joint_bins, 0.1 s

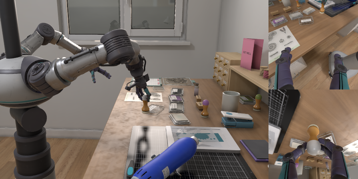R joints 130 46 41 104 -85 -55 -34, 400 -224 859, 34 -2 -94, 8 100 0, 19, tips 0 -16 96, 8 15 97, -8 15 96. L joints 127 29 23 85 21 -47 -21, 412 112 880, 12 -76 -64, -99 -9 -8, 83, tips 0 50 97, 8 -50 97, -8 -49 97. Torso joints 214. Camera -267 -919 1176, 63 72 -28, 75 -66 0

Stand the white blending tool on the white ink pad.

117 123 133 102 136 125 113 14 128 128 128 128 128 128 128 128 128 128 128 128 128 128 128 128 255 128 128 128 128 128 128 128 128 128 128
